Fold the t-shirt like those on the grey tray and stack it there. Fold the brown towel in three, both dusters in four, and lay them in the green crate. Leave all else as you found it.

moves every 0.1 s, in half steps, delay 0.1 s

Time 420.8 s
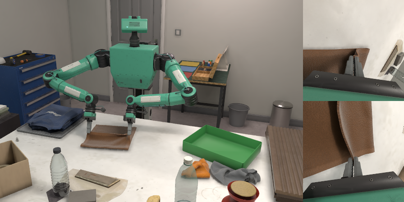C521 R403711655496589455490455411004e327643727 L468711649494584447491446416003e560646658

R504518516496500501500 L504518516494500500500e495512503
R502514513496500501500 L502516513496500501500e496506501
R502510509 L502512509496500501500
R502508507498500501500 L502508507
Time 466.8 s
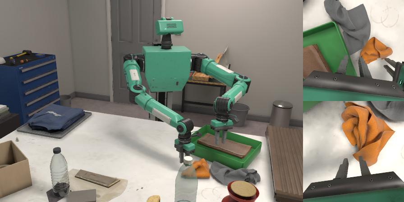C521 R548713573504600495558494419031e482638642 L595686582500599489408496462030e641628669

R498530501
R499514504
R499502504
hold
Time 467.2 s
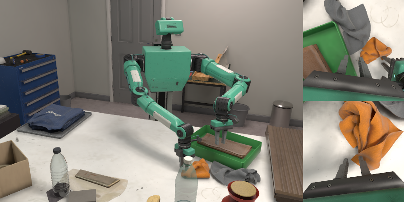C521 R548718573504600495558494419031e485640643 L595686582500599489407496462030e641628669

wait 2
R497500503
R497502503
R497504503
R497504503
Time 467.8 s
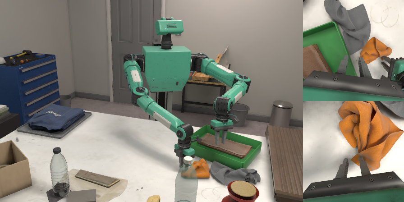C521 R548719573504600495558494419031e485641643 L595686582500599489408496462030e641628669

R499506504
R499506502
R497504503
R497504503498500499495
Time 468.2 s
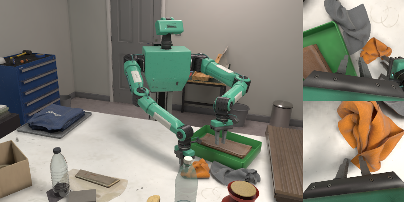C521 R549720572504600495558494419031e486642644 L595686582500599489408496462030e641628669

R499504502
R500504500500500500494
R500504500
R500504500502500501495
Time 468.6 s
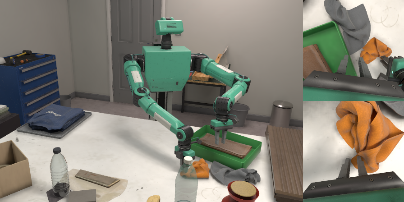C521 R549721572504600494558493419020e487642644 L595686582500599489408496462030e641628669

R500504500
R499506502500500500495
R499504502
R499504502500500500497
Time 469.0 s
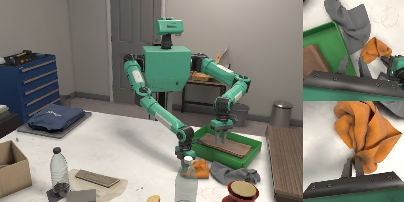C521 R550721571505600494558493419010e489642644 L595686582500599489407496462030e641628669

R500504500
R500504500502500501495
R500504500
R499504502
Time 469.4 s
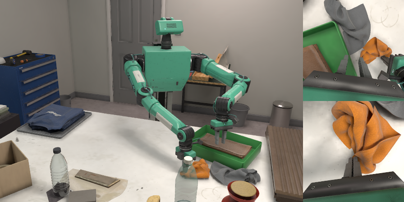C521 R550721570505600495558493419002e494642646 L595686582500599489407496462030e641628669

hold
hold
hold
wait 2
R496488505500508500500
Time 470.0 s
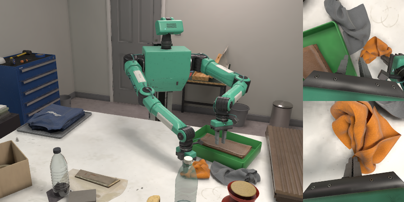C521 R550721569505600495558493419002e495642646 L595686582500599489407496462030e641628669

R494472505500516500500
R491458502500524500500
R491452502500530500500
R489456497500532500500
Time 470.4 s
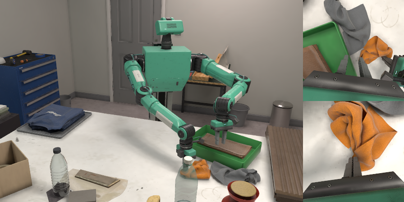C521 R550715569504600494546493412002e489638643 L595686582500599489408496462030e641628669

R489468495499532498500
R486474492499534498500
R484476489498534499500
R483480487498534499500
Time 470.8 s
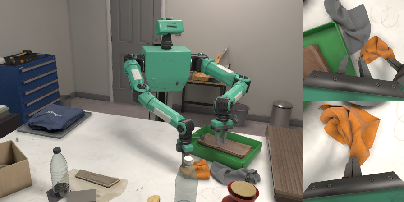C521 R547708567503600493522492403002e486635642 L595686582500599489408496462030e641628669

R481484486499532498500
R480486484499532498500
R480490484498530499500
R485492487498522499500
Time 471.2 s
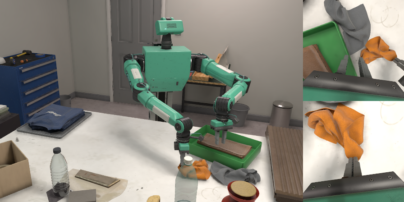C521 R544705562502600491497491400002e488633642 L595686582500599489407496462030e641628669

R488494492498516499500
R492496500498510499500
R495498503
hold
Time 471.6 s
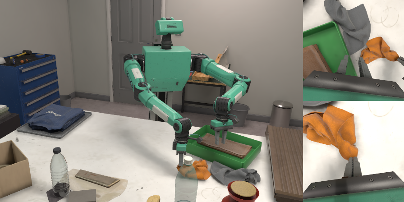C521 R542705560502599490487490401002e488633642 L595686582500599489408496462030e641628669

hold
hold
hold
R496496507
hold
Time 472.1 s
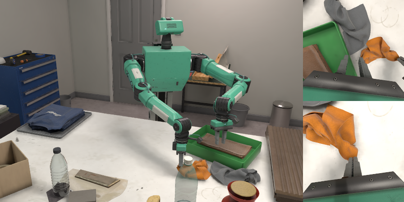C521 R542705560502599490487490401002e488633642 L595686582500599489407496462030e641628669

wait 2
R498498506
R496498505500502500500 L495498503
R493498504500508500500 L487502502502498499500
R489496501499514498500 L476506503
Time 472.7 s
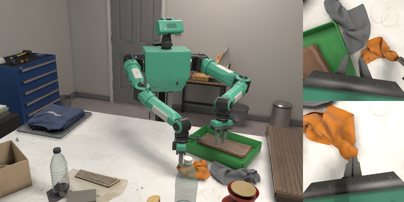C521 R542705560501600490485490402002e488633642 L594686582500599489408496462030e640628669

R484496499499520498500 L464510502503498497500
R482496499499526496500 L458512502504496495500
R480496496499530496500 L454514501506496495500
R480496496499532496500 L452516500506496495500
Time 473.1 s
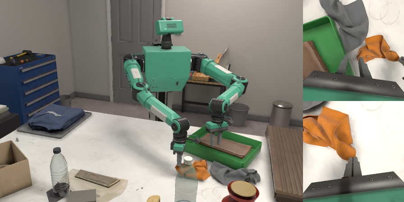C521 R538705559502599489466491407002e484633641 L585689582503600493409500459030e633629665

R482496499499534496500 L450518500504496495500
R480496498499534496500 L452518498503496497500
R480496496499532496500 L452520498504496499500
R480496496499532498500 L453520496504498499500
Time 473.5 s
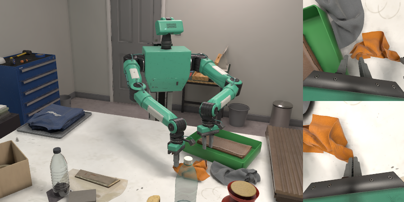C521 R535705558503599488445492417002e481633641 L576693581506600496410503457030e622630661

R482496497499532498500 L456520495502498499500
R482496497499532496500 L454522494502498499500
R480496498501532496500 L454522494504498499500
R480496498501532496500 L456522495
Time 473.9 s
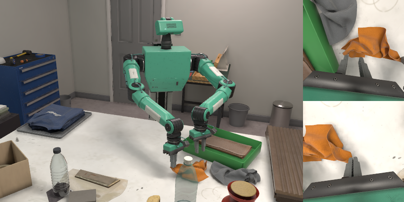C521 R531704556502599488426493433002e479633640 L566698579506600499411505456030e610633658

R482496497499532496500 L458522494502498501500
R484496497499530498500 L461522492502498501500
R485496500499526498500 L464518493502498501500
R487496500499522498500 L470516495502498501500
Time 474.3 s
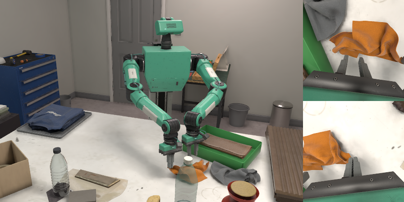C521 R528704554502599487413496452002e477633640 L557704577506600502411506455030e598635657

R489496501499518498500 L478512496
R493496502501512498500 L487506500
R497496503500504500500 L497500503500500500500
hold
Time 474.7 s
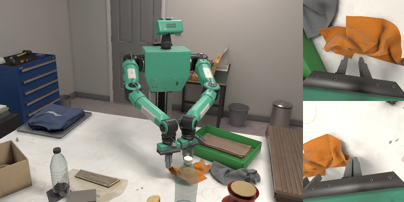C521 R526704553502599487408497462002e476633640 L552706576506600503411507454030e592635657

hold
hold
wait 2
R501498504
hold
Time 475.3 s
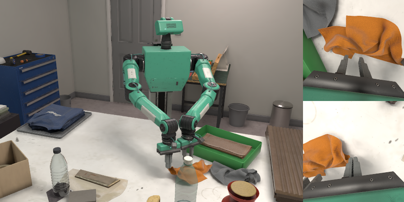C521 R526704553502599487408497462002e476633640 L552706576506600503411507454030e592635657

hold
hold
L502508513500506500500
L503520524500514500500
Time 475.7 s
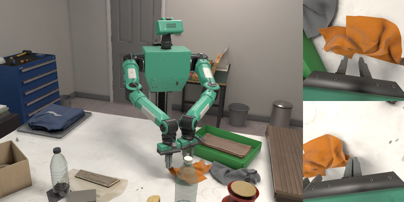C521 R526704553502599487408497462002e476633640 L552708577506600503410507457030e593636657

R501496504 L503532526500520500500
L501540523500520500500
L501544519500514500500
L500538513
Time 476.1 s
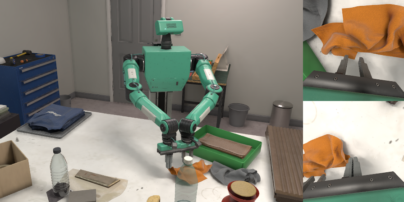C521 R526704553502599487408497462002e476633640 L553716581507600502406507468030e597641658

L500522508
L500506506
hold
hold
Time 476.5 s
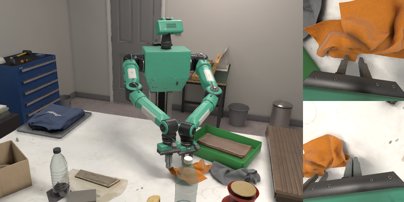C521 R526704553502599487408497462002e476633640 L553719582507600502405507468030e597642659

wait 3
L501500502
L501504502
L501506504
L501504504
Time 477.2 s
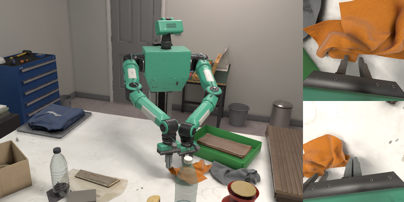C521 R526704553502599487408497462002e476633640 L553720582507600502405507468030e596643659

L501504504
L501504502
L499504502
L501504504500500500495
